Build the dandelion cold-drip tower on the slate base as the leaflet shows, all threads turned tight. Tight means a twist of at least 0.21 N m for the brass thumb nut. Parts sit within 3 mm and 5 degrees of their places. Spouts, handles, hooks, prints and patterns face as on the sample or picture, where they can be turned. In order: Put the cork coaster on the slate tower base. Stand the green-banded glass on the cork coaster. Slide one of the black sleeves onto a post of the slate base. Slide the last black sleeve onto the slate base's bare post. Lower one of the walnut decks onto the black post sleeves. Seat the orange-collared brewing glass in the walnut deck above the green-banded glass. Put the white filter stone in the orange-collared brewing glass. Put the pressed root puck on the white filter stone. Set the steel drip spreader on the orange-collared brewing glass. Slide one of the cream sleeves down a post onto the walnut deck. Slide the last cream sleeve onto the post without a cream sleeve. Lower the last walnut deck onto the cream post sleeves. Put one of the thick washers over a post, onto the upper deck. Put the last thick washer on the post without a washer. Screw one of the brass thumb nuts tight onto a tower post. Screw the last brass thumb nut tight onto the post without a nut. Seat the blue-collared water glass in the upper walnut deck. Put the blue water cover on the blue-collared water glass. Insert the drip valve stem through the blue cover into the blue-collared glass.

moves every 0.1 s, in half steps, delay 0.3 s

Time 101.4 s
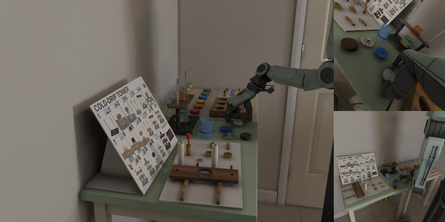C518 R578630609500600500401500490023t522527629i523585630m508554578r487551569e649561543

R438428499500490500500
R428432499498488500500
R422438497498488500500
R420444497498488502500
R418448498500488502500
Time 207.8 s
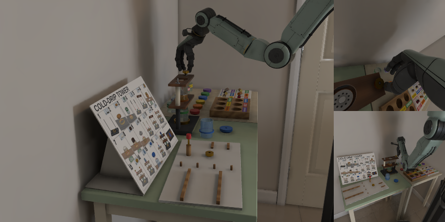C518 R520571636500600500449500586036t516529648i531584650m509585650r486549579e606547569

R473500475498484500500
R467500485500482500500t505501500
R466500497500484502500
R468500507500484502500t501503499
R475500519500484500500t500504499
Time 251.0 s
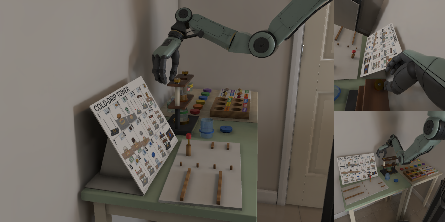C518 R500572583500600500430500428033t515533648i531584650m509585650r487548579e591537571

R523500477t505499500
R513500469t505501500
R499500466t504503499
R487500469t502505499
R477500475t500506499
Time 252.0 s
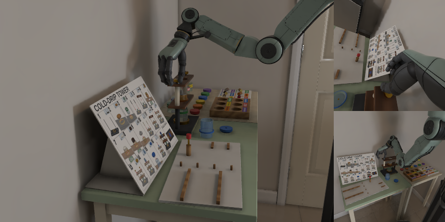C518 R504572576500600500430500428040t524526649i531584650m509585650r487548579e595541567

R485500527t497497500
R491500520t498496500
R505498524t501497500
R521500529
R535500522
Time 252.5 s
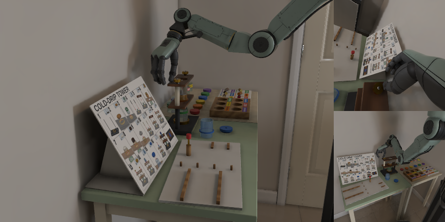C518 R497572581500600500430500428035t518531648i531584650m509585650r487548579e590536571

R541500512t501499500
R542500498
R538500490
R522500493
hold
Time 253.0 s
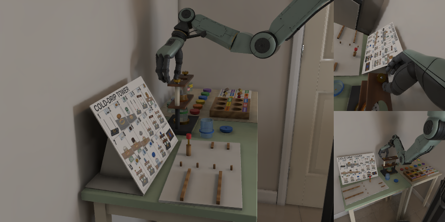C518 R504572587500600500430500428038t519528648i531584650m509585650r487548579e593538573

hold
hold
hold
R492498490
R487498483
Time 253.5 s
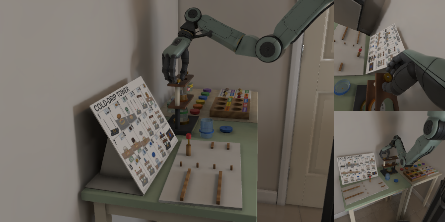C518 R509572586500600500430500428038t519527648i531584650m509585650r487548579e597541571

R495500478
R505500474
R503500468t501504500
R492500464t502506500
R479500469t502509500
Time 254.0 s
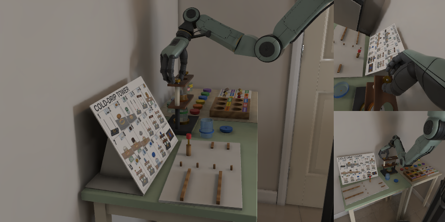C518 R507572583500600500430500428042t518524649i531584650m509585650r487548579e596541570

R469500477t500510499
R464500496t497510499
R462500512t496506499
R473500525t494502499
R487500533t497498500
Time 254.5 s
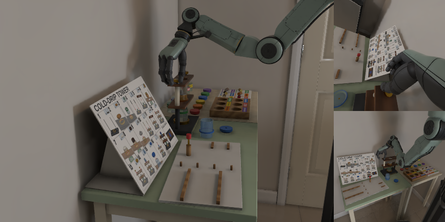C518 R505572576500600500430500428039t523527649i531584650m509585650r487548579e595542567

R501500534t499495501
R509500530t500494501
R509500526t501492501
R507500524t502491501
R517500519t502493501
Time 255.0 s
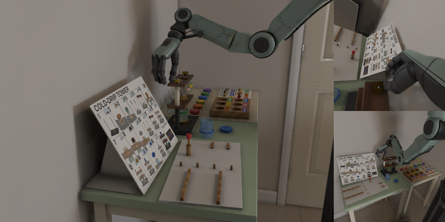C518 R499572581500600500430500428032t518533648i531584650m509585650r487548579e591537571

R530500509t501499500
R540500496t500501500
R540500490t500502500
R524500493
R508500498
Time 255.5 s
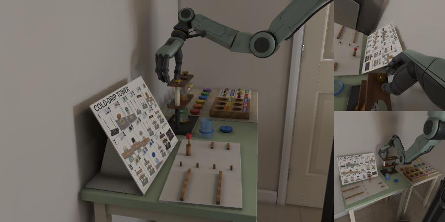C518 R503572588500600500430500428040t520525649i531584650m509585650r487548579e593538573

hold
hold
R498502500t500504500i500496500m500496500
Rt500508500i500493500m500493500
Rt500510500i500490500m500490500
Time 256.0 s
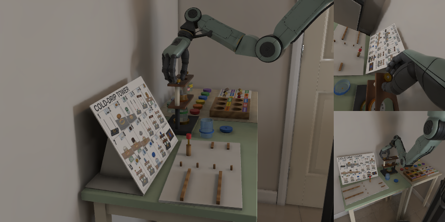C518 R509572586500600500430500428039t520527649i531584650m509585650r487548579e597541571

R500500500i500495500m500495500
Rt499499500i500494500m500495500
R500500500500502500500t500506498i499497499m499497499
R500502500500510500500t501518494i498491497m499492496r500501497
R500502500500522500500t502529490i498487495m499488494r500500496
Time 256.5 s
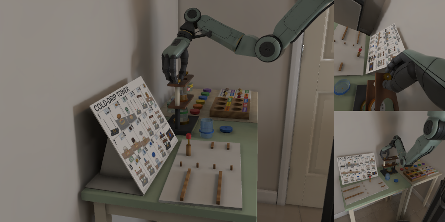C518 R508572586500600500430500428023t520534649i531576650m509577650r487548579e597541571

R500500500500548500500t503530489i498486495m499487494
R500500498500572500500i498486495r500500497
R500498498502578500500i497486495r500500497
R498498498502578500500r500500497
R498498498500578502500t506528490r500501497
